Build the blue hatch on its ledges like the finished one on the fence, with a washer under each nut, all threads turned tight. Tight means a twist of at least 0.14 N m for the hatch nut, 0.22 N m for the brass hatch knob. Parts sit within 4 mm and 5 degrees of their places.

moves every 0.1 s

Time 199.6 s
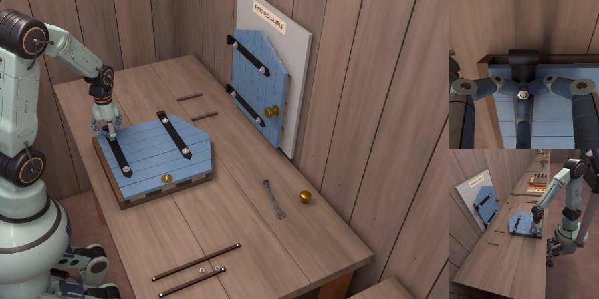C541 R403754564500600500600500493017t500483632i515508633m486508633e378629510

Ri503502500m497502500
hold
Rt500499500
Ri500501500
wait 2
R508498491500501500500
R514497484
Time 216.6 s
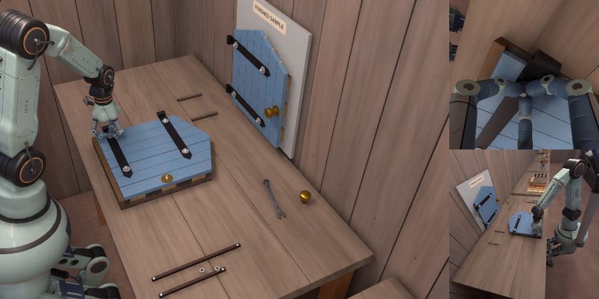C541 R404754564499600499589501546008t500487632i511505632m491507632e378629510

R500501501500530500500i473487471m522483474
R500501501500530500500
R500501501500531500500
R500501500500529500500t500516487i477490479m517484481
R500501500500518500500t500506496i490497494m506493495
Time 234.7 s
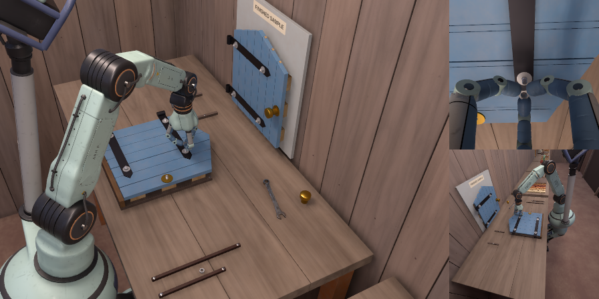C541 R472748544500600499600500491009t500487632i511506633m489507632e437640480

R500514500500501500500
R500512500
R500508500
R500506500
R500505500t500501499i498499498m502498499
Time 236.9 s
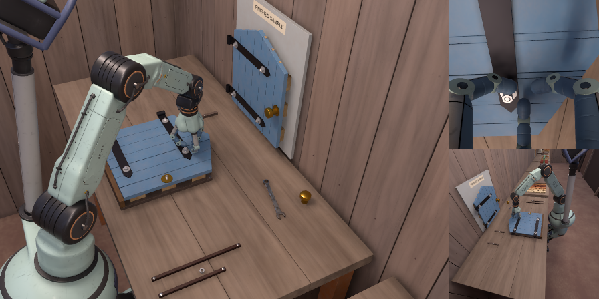C541 R475753550499600499599501489022t500481633i516509633m484509632e440644485

R487500497
R485500488
R482500490
R478501496m498497501
R483500495m500494500
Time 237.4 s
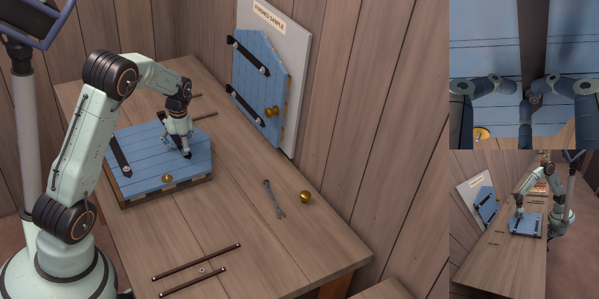C541 R466753546500600499599500489023t500481632i516509633m483512633e436641483

R494500491m501495499
R509500490m500498499
R519500493m500499500
R518500489
R514501483i499503500
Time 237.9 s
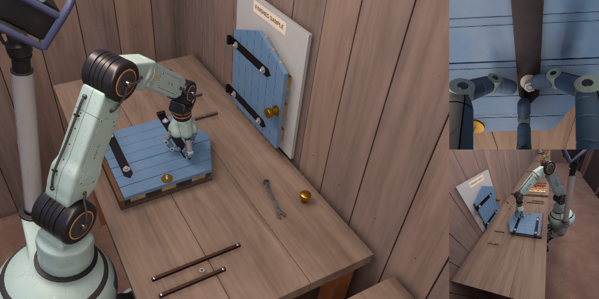C541 R471753542500600500599500489024t500481632i522506634m484509633e437640480

R512501488i495503499
R511500500i494502498
R503500512i497501499
R496500519
R501500521i500499500
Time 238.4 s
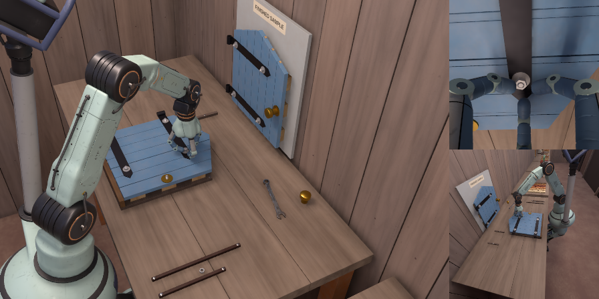C541 R474753544499600499599501489023t500479633i516510632m484509633e439641481

R509500523t500501500
R505502517
R494501509
R487500496
R485500488
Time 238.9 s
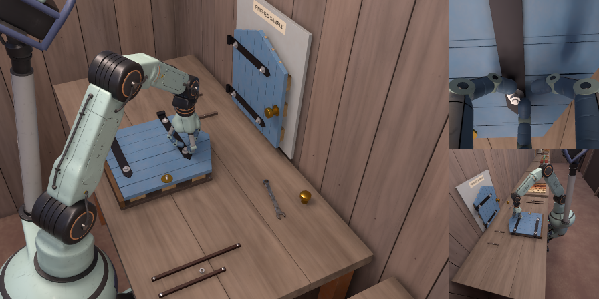C541 R472753548500600499599500489022t500481633i516509632m485512633e439643485

R482499491
R478500496m498497500
R483501494m500494498
R494501491m501494498
R509500491m500497499
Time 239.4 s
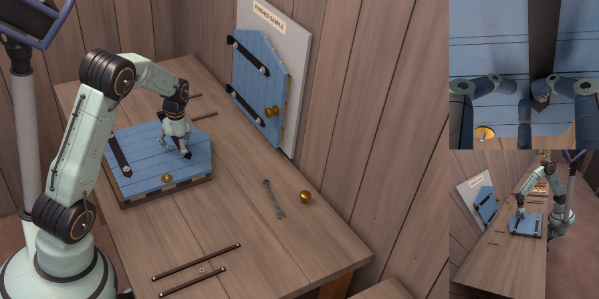C541 R466753544500600499599500489022t500481633i516509632m484509632e436640481

R519499493m500499500
R517500489
R514501483i499503501
R513501487i495504499
R511501499i493502498
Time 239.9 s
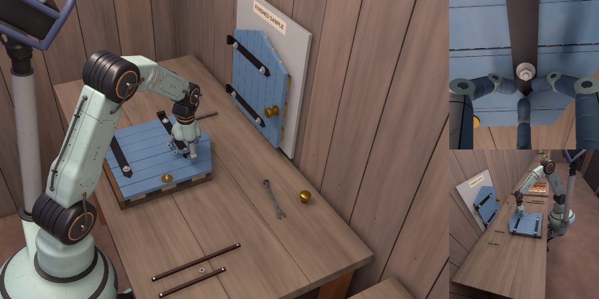C541 R474753539499600500599501489022t500481633i518509633m484509632e438640479

R503500513i497502499
R497500520i499501500
R501500520
R509501523
R504502517
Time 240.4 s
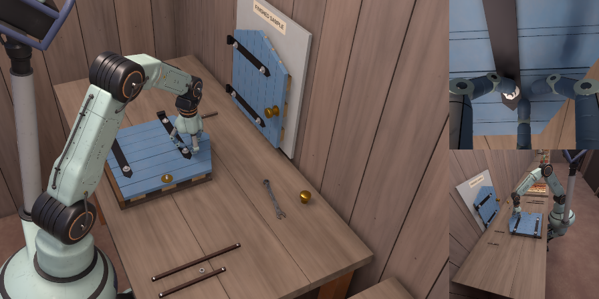C541 R475753548499600499599500489023t500479633i516510633m484509632e440644485

R494500509
R487499496
R485500487
R482500491
R478501496
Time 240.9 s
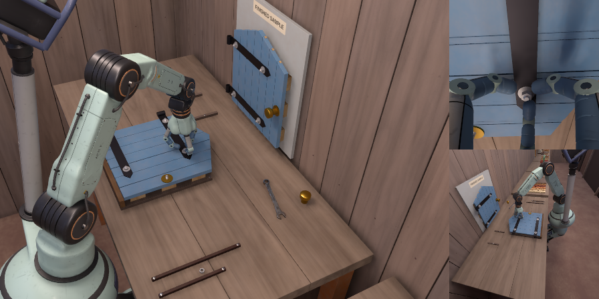C541 R469753546500600499599500489024t500481633i516510633m483515633e437642483

R483501495m498491500
R495500491
R510500491m500499500
R518500493
R517500489m501501500
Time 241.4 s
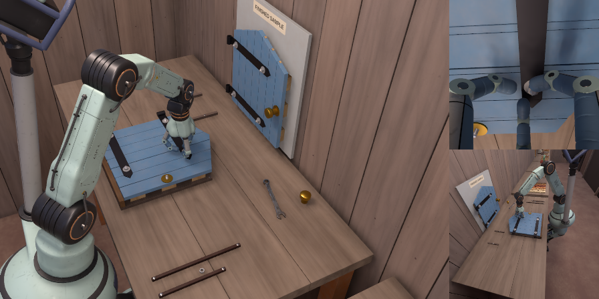C541 R469753543500600500599500489022t500481633i519505632m483509633e437640481

R514501483i499503501
R513501487i494504500
R511501499i493502499
R503501512i497501499
R497500519
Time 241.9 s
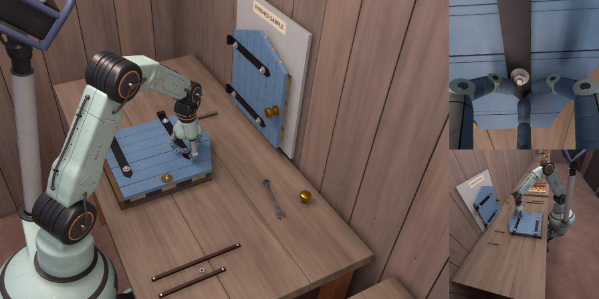C541 R474753542499600499599501489022t500481632i516510633m484510633e439641481

R501500521i501499500
R509500524
R504501517
R494501509
R487500496
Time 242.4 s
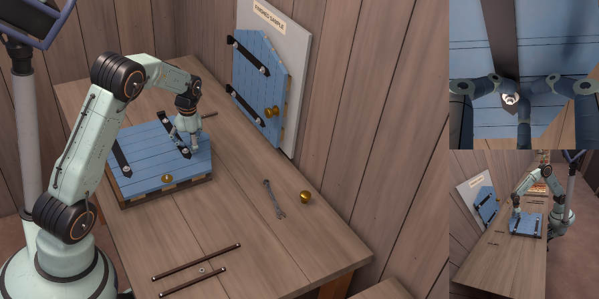C541 R474753550499600499599500489022t500481633i516509633m484510633e440644486

R485500487
R482500491
R478500496
R483500495m498491499
R495500491
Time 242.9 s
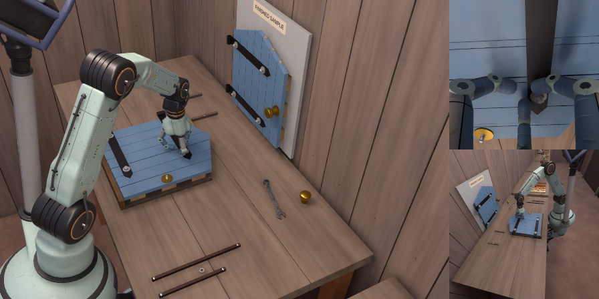C541 R465753545500600499599500489022t500481633i516509633m483509633e436640482

R510500490m501499499
R518500493
R517500489m501501500
R514501483i499503501
R514501487i495507500
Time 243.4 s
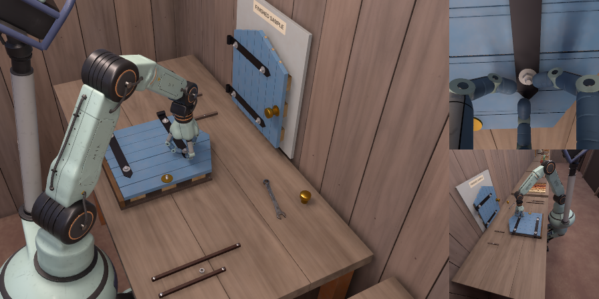C541 R473753539499600500599500489024t500481633i521508634m484510633e437640479

R511502498i492503498
R503501512i496502499
R496500520
R501500521
R509500522
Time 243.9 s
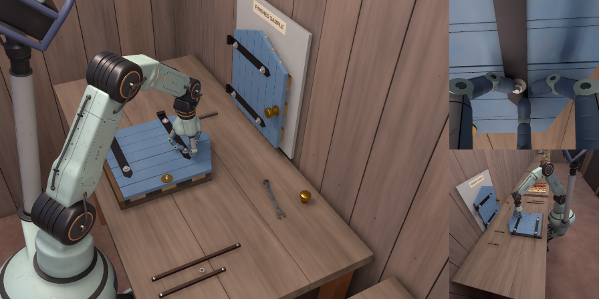C541 R475753546499600499599500489023t500479634i516510633m484510633e439642483

R500502506
R487501490i501500500
R487498489
R495499496
hold
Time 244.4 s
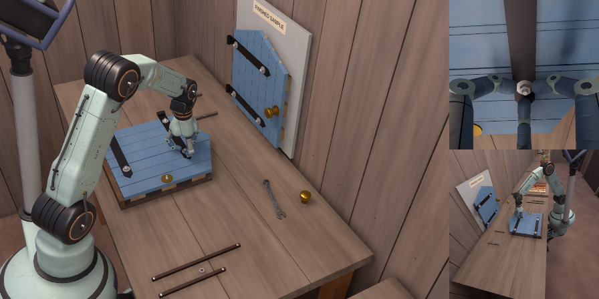C541 R472753545500600499599500489022t500481633i517510633m484510633e438641482

hold
R500500500500480500500
R500500500500459500500
R500500500500452500500
R500500500500456501500
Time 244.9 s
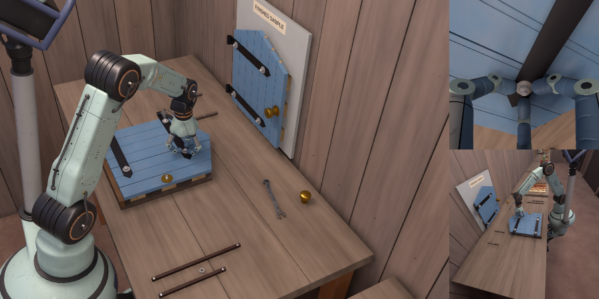C541 R472753545500600499590501544022t500481633i517510633m484510633e438641482

R500501500500473501500
R500503500500491500500
hold
hold
hold
Rt500505500i496497500m504497500
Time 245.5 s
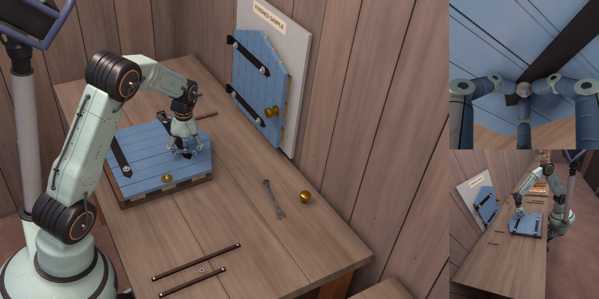C541 R472754545499600499582501558022t500481633i517510633m484510633e438642483

hold
Ri496497500m505497500
Rt500500499i499499499m501499499
Rt500508494i488493491m512493491
Rt500516487i479488480m521488480
Rt500522483i473485472m527485472
hold
Rt500521483
hold
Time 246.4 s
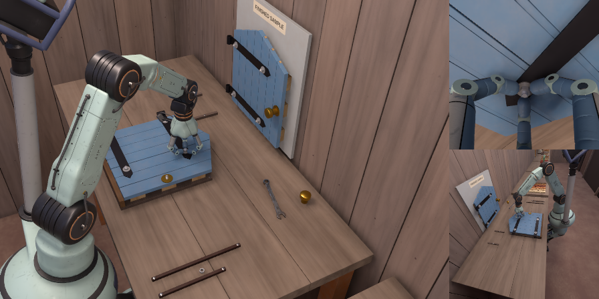C541 R472754545499600499582501557017t500484633i515509633m486508633e438642483

R500500501500507500500
R500500501500519500500
R500500501500527500500
R500500501500530500500
R500500501500531499500
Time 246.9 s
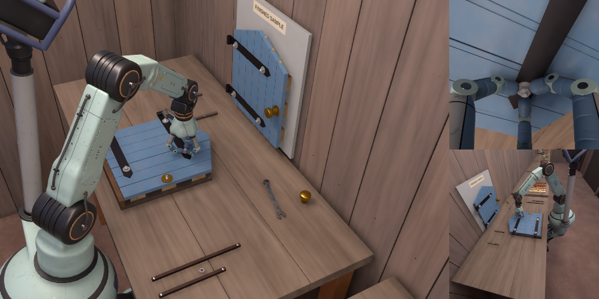C541 R472754544499600499595501531017t500484633i516508633m487509633e438642483

R501500501500531499500
R501500501500531500500
R501500500500531500500
R501500500500531500500i470488472m525481472
R500500500500531500500
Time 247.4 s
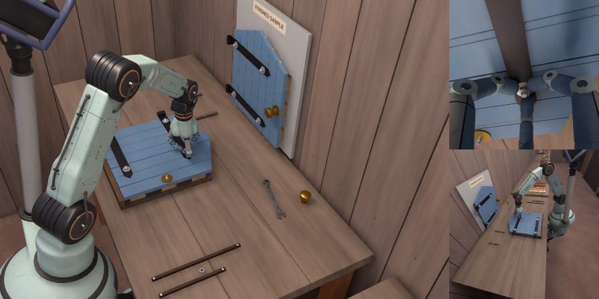C541 R472754545499600500595501468017t500484633i518504633m489512633e438642483

R500500500500530499500
R500500500500531499500i468494473m523477472
R501500500500524500500t500511492i486496490m514488488
Rt500499500i503502502m498498500
R501500500500503500500t500498500i505503502m496499500
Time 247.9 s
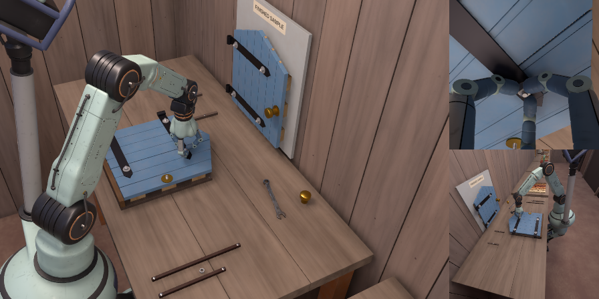C541 R471754545499600499573500431015t500484633i514499630m491514633e438642483

Rt500496500i507505503m494500501
Ri505503502
Ri501504501m496500500
Ri498504500m497498500
Ri498505500m498497500
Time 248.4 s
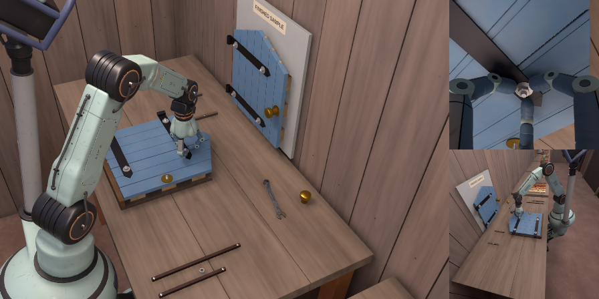C541 R472754545499600499572500430023t500480633i519505633m485513633e438642483

Rt500501500i498504500m499497500
hold
hold
R500500500500484500500
R500500500500468500500
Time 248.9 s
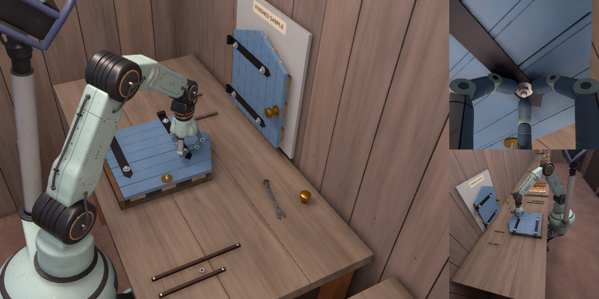C541 R472754545499600499574500433022t500481633i517509633m484510633e438642483

R500500500500462500500
R500500500500462500500
R500500500500462500500
R500500500500464500500
R500499500500478500500
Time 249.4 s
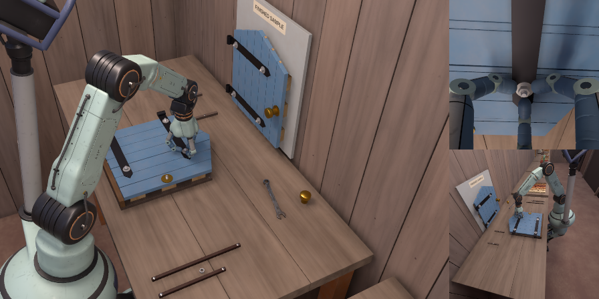C541 R472754545499600499600501504022t500481633i517509633m484510633e438642483

hold
hold
hold
Rt500505500i495498500m505496500
hold
Rt500505500i495498500
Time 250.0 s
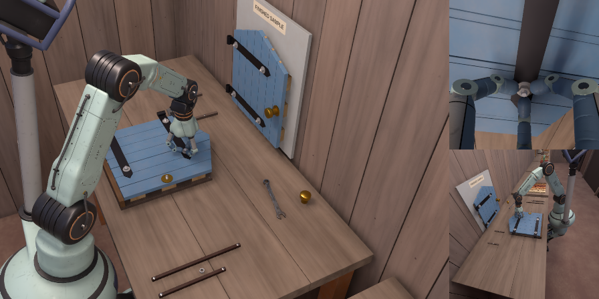C541 R472754545499600499599501510016t500485633i514508633m486508634e438642482

Rt500505500i495497500m501499499
Rt500500499i495497500
Rt500501499i499499499m503498498
Rt500508494i489493491m514492490
Rt500515489i482489482m522488481
Rt500516488i480488481m524486479
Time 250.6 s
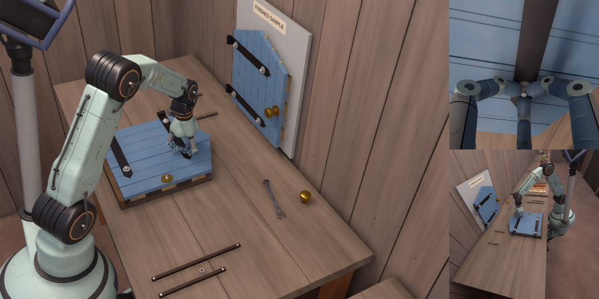C541 R472754545499600499600501510008t500488632i510506632m490506631e438642482

Rt500517486i478487477m521488480
R500500500500506500500t500519484i476486474m523486477
R500500501500518500500t500520484i475485473m523486476
R500500501500527500500i475486472
R500500501500530500500
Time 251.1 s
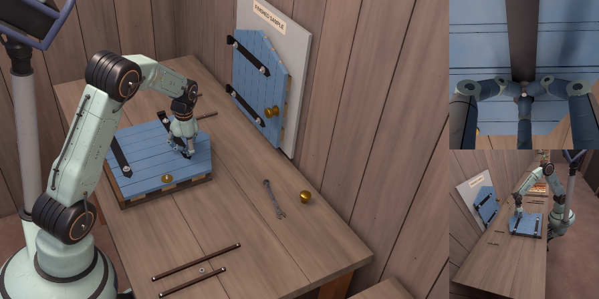C541 R472754544499600499600501492007t500488632i511506632m491506631e438642482

R500500501500530500500
R500500501500530500500
R500500501500530500500
R500500501500531500500
R501500501500524500500t500511492i484492487m513491489
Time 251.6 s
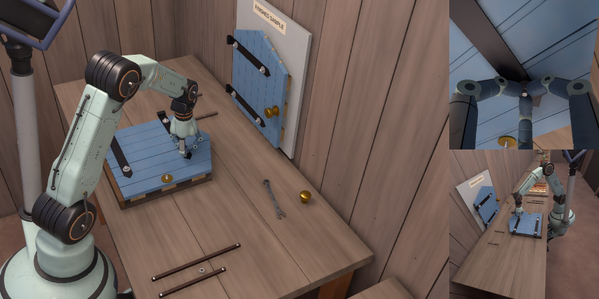C541 R472754544499600499576501435009t500488633i512505633m491508632e438642482

R501501501500512499500t500500499i498500500m500498500
Rt500498500i500502500m498499500
R501501501500501500500t500496500i502503500m496500500
Rt500494500i505505500m493502500
Rt500494500i505504500m493502500
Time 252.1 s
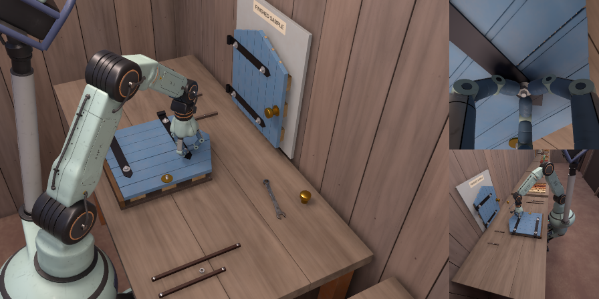C541 R472754545499600500569500428015t500484633i514507633m488509632e438642482

Rt500497500i503502500
Rm498500501
hold
hold
R500493500
R500485498
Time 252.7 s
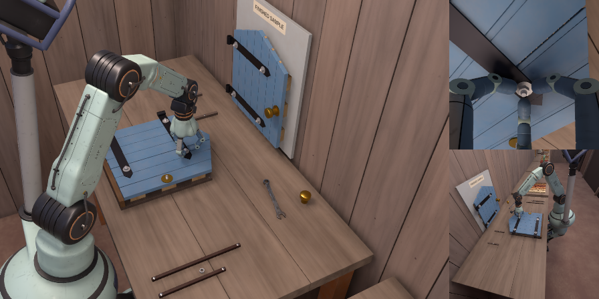C541 R472753545499600500569500428022t500481633i517509633m483510633e438641482

R501475491
R503471481500499500500t500494500i504503500m495503500
R506480464500498500500t500485503i515509505m485509505
R508495451500497501500t500482509i519512512m480511512
R508503446499497501500t500482512i516510512
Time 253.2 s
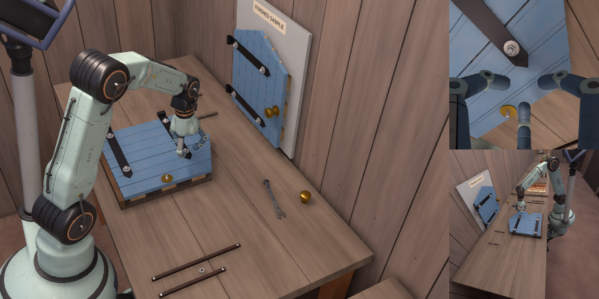C541 R474743530499600501571501430048t500468636i528516638m472516638e433634469

R508505446499497500500m491505507
R508505446499497499500
R509505445499497500500i501500500
R509505445499497500500
R508505446499497500500
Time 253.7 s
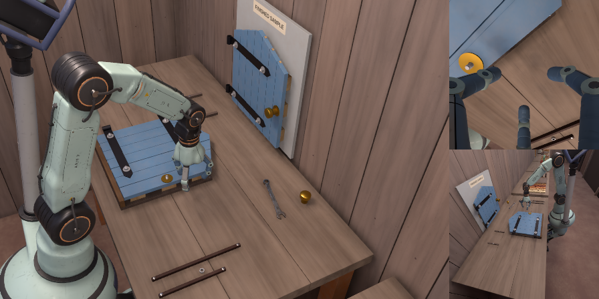C541 R479746500499600500575501434069t500458646i537522645m463521645e427629456

R508505446499497500500
R509506445499497500500
R509506445499497500500
R509506445499497499500
R509507445499497499500
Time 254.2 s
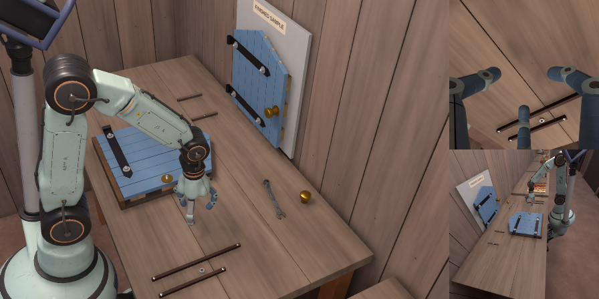C541 R484749470499600501579501438070t500457645i537521645m463521645e423627450

R509507445499497500500
R509507444499497500500
R509507445499497500500
R509508450499497500500
R508509457
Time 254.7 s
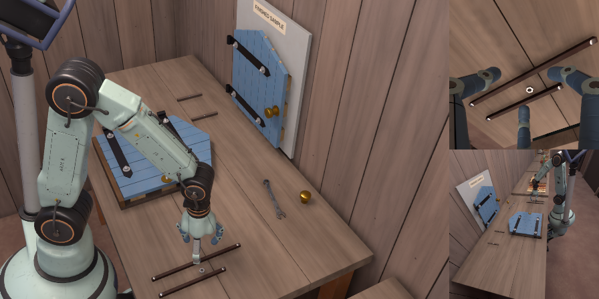C541 R488753441499600502582502443070t500457645i537521645m463521645e428629448

R505511472499499500500
R502512488
R501508497
hold
hold
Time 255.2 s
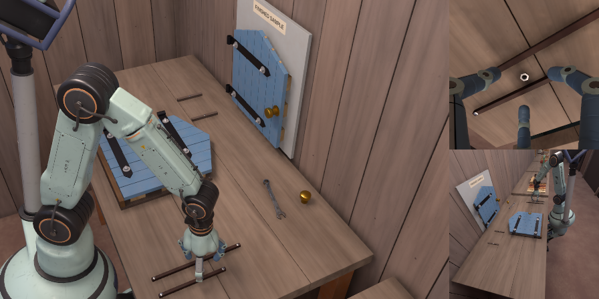C541 R489757433499600501583502444070t500457645i537521645m463521645e434630447

hold
R497500499499500502500
R493500497497500504500
R487501494496500507500
R483502492495500510500
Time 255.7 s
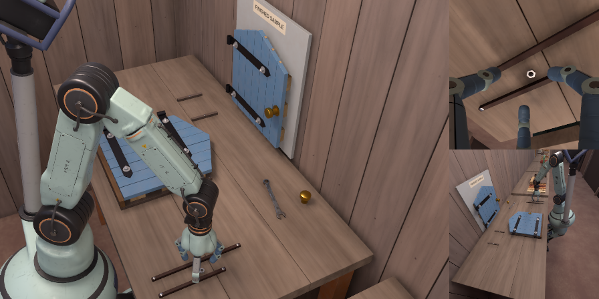C541 R486757431493600497583504444070t500457645i537521645m463521645e434630447

R484503492495500510500
R488505494496500508500
R494508497
R499509500499500501500
R504506502
